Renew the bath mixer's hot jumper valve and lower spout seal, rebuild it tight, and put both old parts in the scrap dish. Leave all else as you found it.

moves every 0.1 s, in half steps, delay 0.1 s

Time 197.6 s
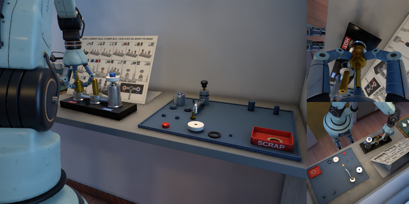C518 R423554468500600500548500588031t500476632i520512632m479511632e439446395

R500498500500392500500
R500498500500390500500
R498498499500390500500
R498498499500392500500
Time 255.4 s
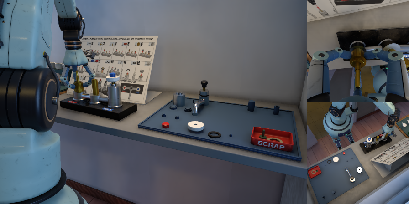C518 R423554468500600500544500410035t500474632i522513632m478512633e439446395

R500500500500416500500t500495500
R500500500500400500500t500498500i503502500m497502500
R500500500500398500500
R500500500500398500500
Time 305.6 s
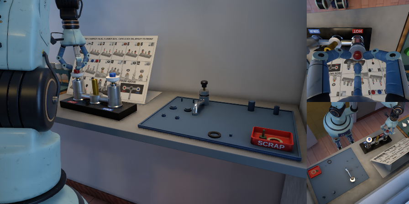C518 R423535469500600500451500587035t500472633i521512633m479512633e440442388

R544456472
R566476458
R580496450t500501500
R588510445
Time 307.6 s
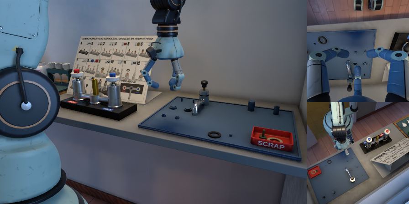C518 R511543413499600501451499587046t500469632i527515633m473516633e451436367

R592524445
R589526448
R578530453
R566534462
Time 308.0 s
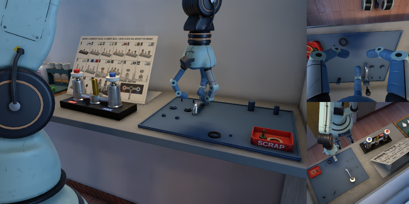C518 R531548400499600501451499587046t500469632i527515633m473516633e463439370

R547538474
R528538484
R511530493
R503522499
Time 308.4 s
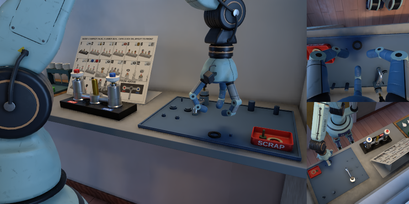C518 R542556394499600500451500587046t500469632i527515633m473516633e473443372

hold
hold
hold
hold
R497514498
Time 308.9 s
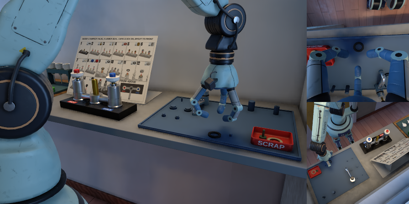C518 R542558393500600500451500587046t500469632i527515633m473516633e474444372

R493528496
R494540499
R496546500
R498542499
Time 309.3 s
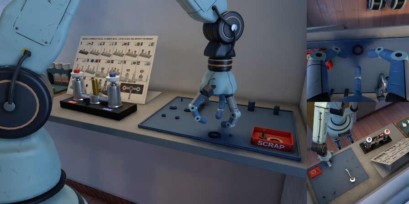C518 R541564393500600500451500587046t500469632i527515633m473516633e476445373

R501530498
R500518500
R500512500
hold
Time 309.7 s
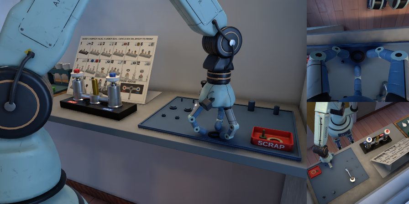C518 R541571393500600500451500587046t500469632i527515633m473516633e480448375

R500502500
hold
hold
Rt500503500i496498500m504497500
hold
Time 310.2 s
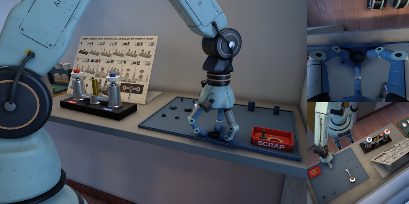C518 R541572393500600500451500587046t500469632i527515633m473516633e480448375

Ri496498500m504497500
Rt500506500i496498500m505498500
Ri496497500m505498500
Ri496497500m505498500
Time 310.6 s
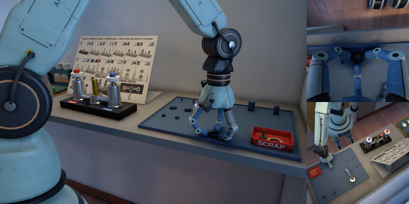C518 R541572393500600500451500587035t500474632i522513633m478513633e480448375

Rt500503500i496497500m504497500
Ri496498500m504497500
Rt500498500i496498500m499500500
Rt500500499i497499498m503498498
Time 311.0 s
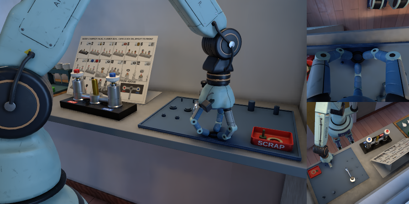C518 R541572393500600500451500587029t500477633i519510633m481511633e480448375

Rt500503498i494497496m507496496
Rt500504498i494497496m508496496
Ri494497496
hold
Rt500505498i493497496
hold
Rm508495495
Rt500505497
Ri493496495m509495495
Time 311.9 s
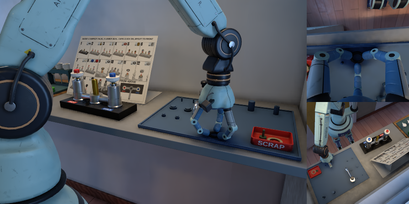C518 R541572393500600500451500587029t500476632i518510633m481511633e480448375

hold
Ri492496495
R500498500t500506497m509495494
R500490500
R500484500m510495494
R500482500
R500482500
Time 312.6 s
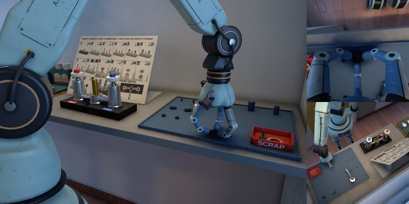C518 R541569393500600500451500587028t500476632i518510633m481511633e478447374

R500482500
R496478502
R490470506
R476462514
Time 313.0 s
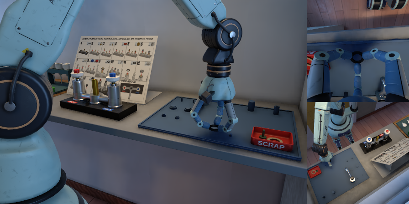C518 R540566393500600500451500587028t500476632i518510633m481511633e476446374

R456458528
R439456541
R425458549m510494494
R416460553i491496495
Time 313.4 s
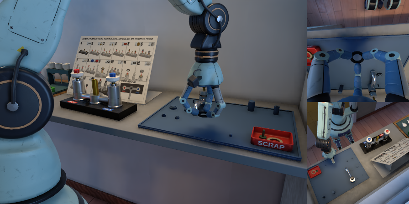C518 R532557399500600500451500587028t500476632i518510633m481511633e466441372

R412462555
R412464555
R414464556
R414464556
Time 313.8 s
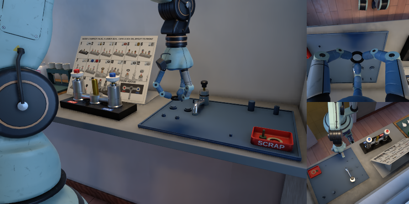C518 R513548411501600500451501587028t500476632i518510633m481511633e453437368

R414464556
R412464555
R414464556
R414466556
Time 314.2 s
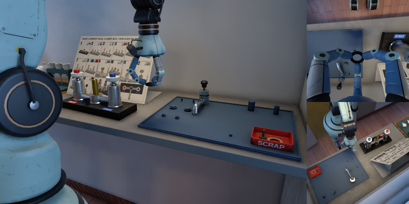C518 R494540423501600500451501587028t500476632i518510633m481511633e446435363

R413470558
R410474559
R410480559
R410484559
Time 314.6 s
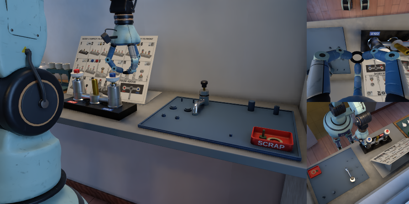C518 R472532438501600500451501587028t500476632i518510633m481511633e445434362

R411490561
R412500560
R414508556
R428520548
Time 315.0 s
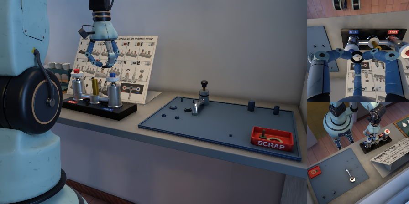C518 R455531449501600500451501587028t500476632i518510633m481511633e446436368

R446532538
R468536523
R488532509
R497524501
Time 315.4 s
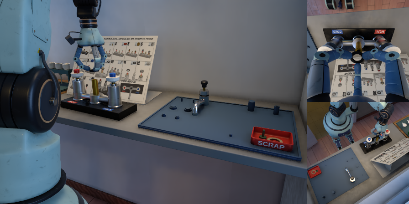C518 R443537457501600500451501587028t500476632i518510633m481511633e445438377

R500516500
R500510500
hold
hold
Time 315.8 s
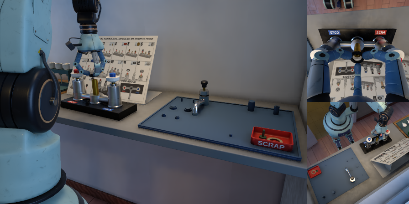C518 R442540457500600500451500587028t500476632i518510633m481511633e445439379

hold
R500508500
R501516503
R501520503
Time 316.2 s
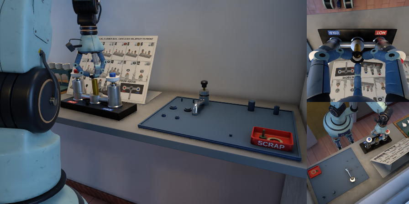C518 R442542457500600500451500587028t500476632i518510633m481511633e445439379

R499518502
R500514500
R500516500t500507497i492496496m511495493
hold
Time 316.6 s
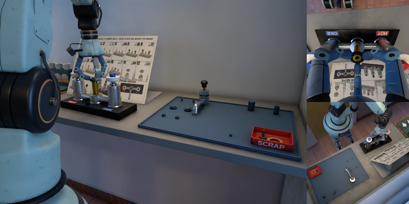C518 R442546457500600500451500587028t500476632i518510633m481511633e445440381

hold
hold
R500512500
R500526500
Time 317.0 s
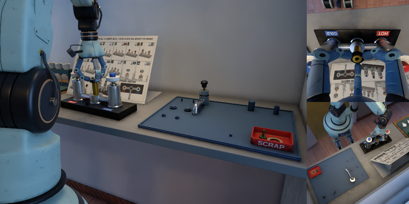C518 R442547457500600500451500587028t500477632i518510633m481511633e445440381

R502534501
R501536503
R499534502
R499530502
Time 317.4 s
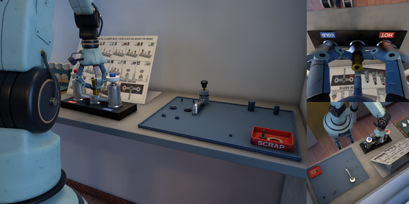C518 R442554457500600500451500587028t500476632i518510633m481511633e445441384

R500522500
R500514500
hold
hold
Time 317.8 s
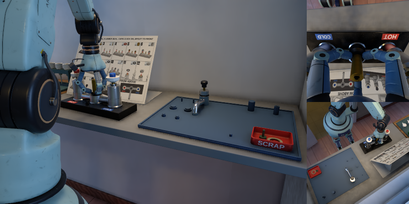C518 R442558457500600500451500587028t500476632i518510633m481511633e445442387

hold
Rt500503498i495498498m505497497
Rt500500499i499500500m501500500
R501498503t500498500i502501500m498501500
R502496501t500496500i504502500m496502500
R500488500t500493501i508505500m493504500
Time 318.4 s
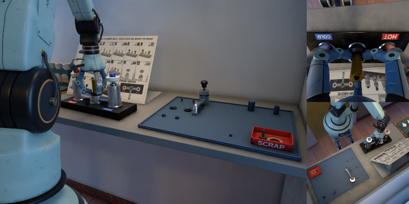C518 R442558457500600500451500587029t500476632i518510633m481511633e445442387

R498478499t500495500
R500462500t500498500i504503500
R500446500
R501432498
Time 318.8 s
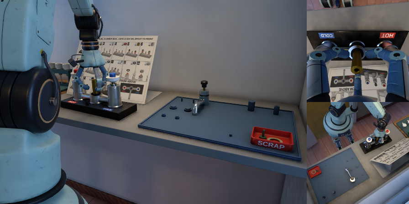C518 R443553458500600500451500587043t500470632i526514633m475515633e445441384

R501424498
R498426499
R497434501
R500452500
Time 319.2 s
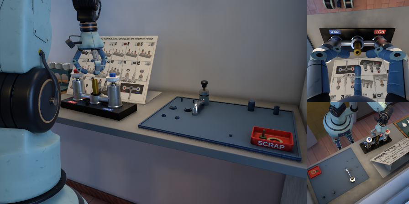C518 R443537457500600501451500587043t500470632i526515633m474515633e445438377

R500468500
R500484500
hold
hold
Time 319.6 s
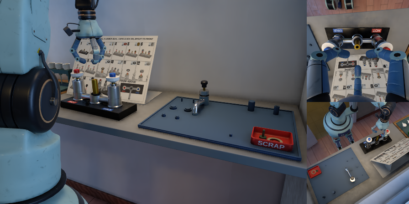C518 R442529457500600500451500587043t500470632i526515633m474515633e445437374

hold
Rt500494506i505503505m495503505
Rt500478514i519511513m481511513
Rt500463515i531518515m469518515
Rt500455508i536521509m464520509
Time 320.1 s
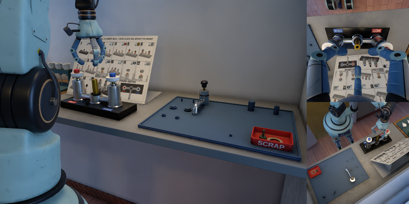C518 R442529457500600500451500587068t500458643i536521642m464521642e445437374

hold
Ri517510498m483510498
hold
hold
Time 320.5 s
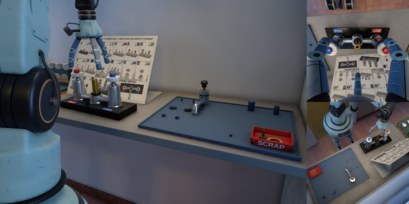C518 R442529457500600500451500587142t500419647i569540647m430540647e445437374

R513500501t500505500i496498500m505497500
R530500501t500514500i490494500m510494500
R550500501m510494500
R569500501500502500500t500509499i492495499m509495499
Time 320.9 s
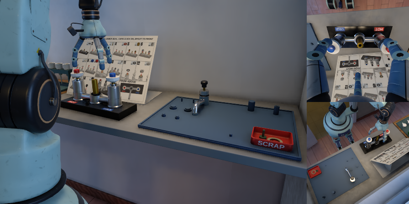C518 R447529458500600500451500587129t500428647i563537648m437536647e445437374

R585502501t500505499i492495499m509495499
R598502502t500504500i491495500m509495500
R605502503499504497500t500505500i490494500m510494500
R606502502t500506500i490494500m511494500
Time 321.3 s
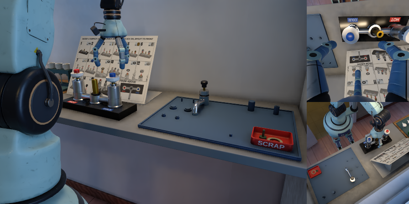C518 R467529458499600500452500588109t500436647i553531647m447531647e448438376

R606502502501504498500t500508500i490494500m510494500
R607500503t500508500i490494500m510494500
R607500503501502498500t500508500i490494500m510494500
R607502503499504497500t500508500i490494500m510494500
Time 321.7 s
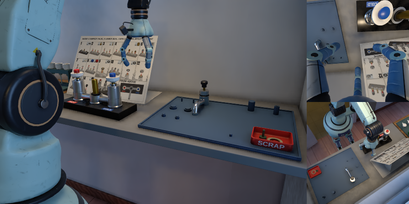C518 R490529458499600500454499589084t500445647i542524647m459524647e454441381

R606502502t500508500i489494500m510494500
R605502503501504498500t500510500i491495500m504497500
R607502503501504498500t500512500i495498500m505497500
R607502503t500512500i497498500
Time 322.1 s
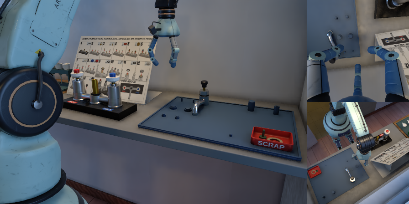C518 R514530458499600500457499590061t500455647i530517647m468518647e463446388

R605504503498502499500t500502500i498499500m502499500
R602508504500504500500t500503499i493496498m507496498
R593514503501504498500t500505500i499500500m501500500
R578520502t500506499i496498499m504498499
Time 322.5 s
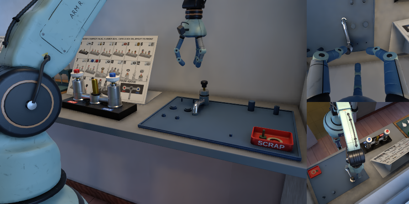C518 R537531459499600500459500591050t500462646i526515646m473515646e476456395

R553526501t500509498i493496497m508496497
R530532501t500501500i502501500m499501500
R513528501i504502501m497502501
R504520500
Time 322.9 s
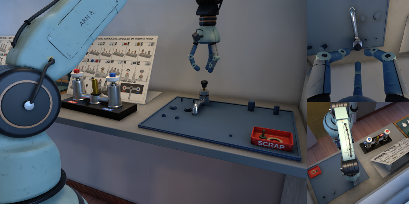C518 R547537459499600500459500591041t500469646i523514645m476514645e484464398

R500510500
hold
hold
R500510500
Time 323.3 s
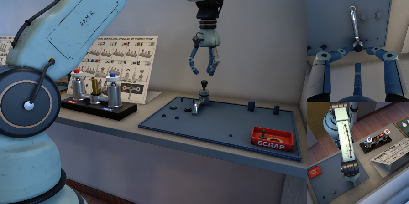C518 R547539459500600500459500591048t500468646i528516646m472516646e485465398

R500524500
R500542500500498500500
R500554500500494500500
R500564500500494500500
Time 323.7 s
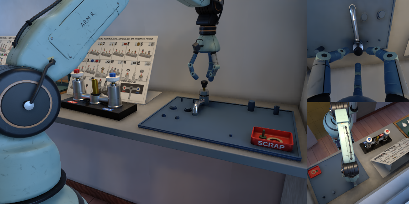C518 R547546459500600500458500591048t500468646i528516646m472516646e485465399

R499566502500494500500
R499558502
R500548500
R500534500
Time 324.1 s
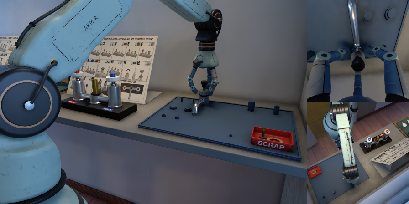C518 R547559459500600500455500589048t500468646i528516646m472516646e487469401

R500522500
R500516500
R500512500
hold
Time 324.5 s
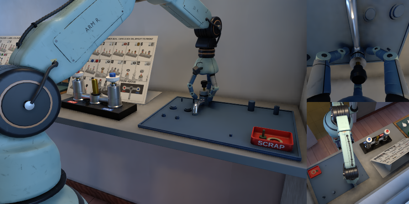C518 R547564459500600500455500589048t500468646i528516646m472516646e488470402

hold
hold
Rt500505500i496498500m504498500
hold
Ri496498500m504498500
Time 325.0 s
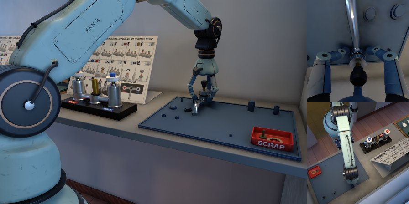C518 R547564459500600500455500589043t500471646i526515646m475515646e488470402

Rt500505500i496498500m504498500
Rt500504500i496498500m504498500
Rt500504500i496498500m504498500
Rt500499500i496497500m499500500
